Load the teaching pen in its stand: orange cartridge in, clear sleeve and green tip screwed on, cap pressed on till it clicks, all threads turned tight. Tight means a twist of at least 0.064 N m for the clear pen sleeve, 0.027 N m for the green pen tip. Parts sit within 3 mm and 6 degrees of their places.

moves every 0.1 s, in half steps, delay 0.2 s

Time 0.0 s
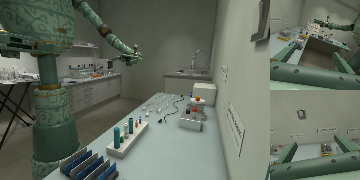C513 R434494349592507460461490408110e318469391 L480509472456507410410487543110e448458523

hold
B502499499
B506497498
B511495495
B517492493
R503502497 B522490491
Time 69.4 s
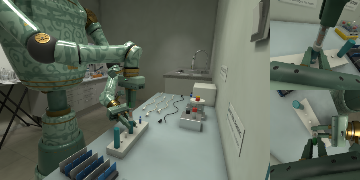C513 R496554395500600500443500582014e430496366 L497575390561534428424501435021e465514489

R498500501500618500500
R498500501500616500500
R498500501500618500500
R498500501500618500500
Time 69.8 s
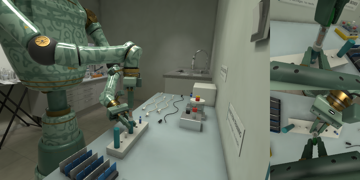C513 R496554395500600500529500596014e429498369 L497575390561534428424500435021e465514489

R498500501500614500500
R498500501500596500500
R498500501498572501500
R500500500498540501500
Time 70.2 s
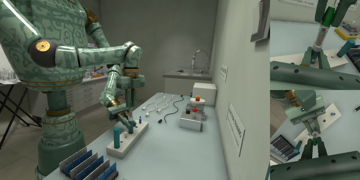C513 R496554395500600501591500540015e427501372 L497575390561534428424500435021e466513489

R498500501500514500500
hold
hold
R500500500500500500526
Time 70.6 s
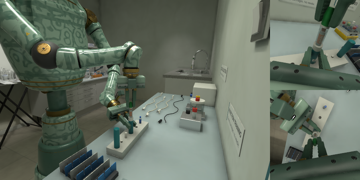C513 R496554395500600500599500516014e427501373 L497575390561534428424500435021e466513489

hold
hold
hold
R498496501
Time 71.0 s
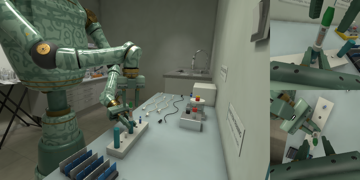C513 R496554395500600500599500515040e427501373 L497575391561534428424500435021e466513489

R499478498503500501500
R497460495507504501500e502494486
R489458483521516501500e488504468
R478468466537530502500
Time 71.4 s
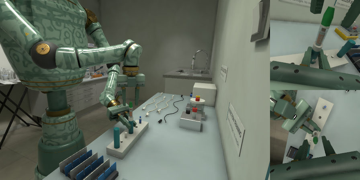C513 R496549395500600503599500514040e427501372 L497575391561534428424500435021e466513489

R467484447551540499500
R460498435558546495500
R463516436557546493500
R469528439554544491500
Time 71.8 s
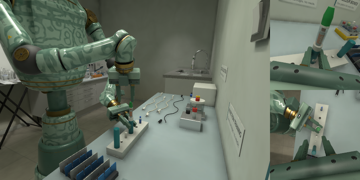C513 R488546382509591541598499481040e415507360 L497575391561534428424500435021e466514489

R477540446547540487500
R483548453539534485500e439532513
R487546462530528485500
R490536471523524488500
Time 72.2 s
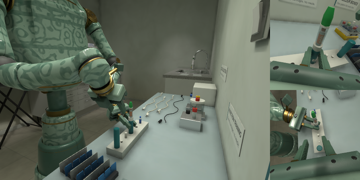C513 R484555371532571563589501454040e399515358 L497575391561534428424500435021e466514489

R496520484512514494500
hold
R500500500
hold
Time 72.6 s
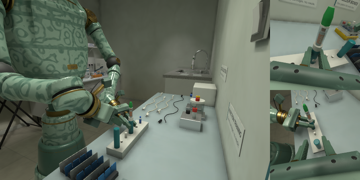C513 R483559368540564565585501447040e395517359 L497575391561534428424500435021e466514489

R499502503
R503512505
R505526509
R506532508
R506536508
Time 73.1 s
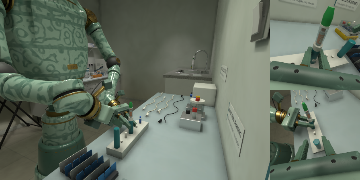C513 R483563369540564565585501447040e396517360 L497575391561534428424500435021e466514489

R506536508497500499500
R505536511
R505532509
R504526507
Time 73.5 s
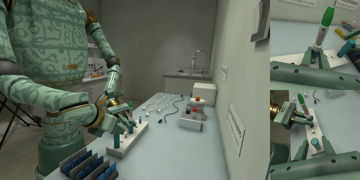C513 R485570371540564565585500447040e399517362 L497575391561534428424500435021e466514489

R502514504
R500504500
R500500500
hold
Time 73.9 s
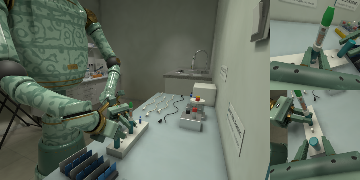C513 R485574371540565565585500447040e400516363 L497575391561534428424500435021e466514489

R500500500500502500476
hold
hold
hold
hold
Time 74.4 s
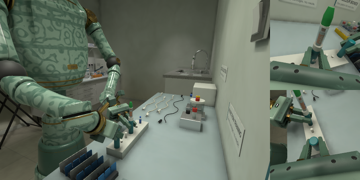C513 R485574371541565564584500446021e400516363 L497575391561534428424500435021e466514489

R500498500500500500494
R500494500
R498478501
R498462501
R501444502
R501430502
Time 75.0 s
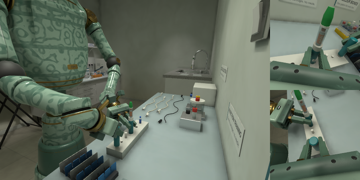C513 R485568371541565564584500446021e398517363 L497575391561534428424500435021e466514489

R498414501500498500500
R499402503e492496484
R501398502
R505404509502500499500
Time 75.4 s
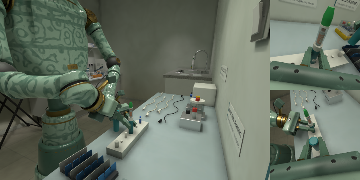C513 R485548372541565564584500446021e395517360 L497575391561534428424500435021e466513489

R514430529
R524460553
R531484565e527504536
R533498570499500498500
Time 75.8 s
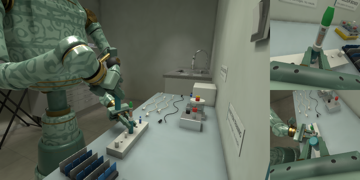C513 R489535379541565564584500447021e397515358 L497575390561534428424500435021e466513489

R532504571
R529506566
R524504551
R516502537
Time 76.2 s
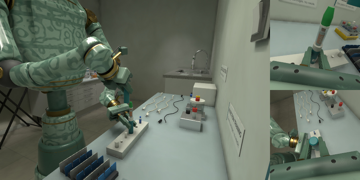C513 R496536394541565564585499447021e403516367 L497575391561534428424500435021e466513489

R507500519
hold
hold
R500500500
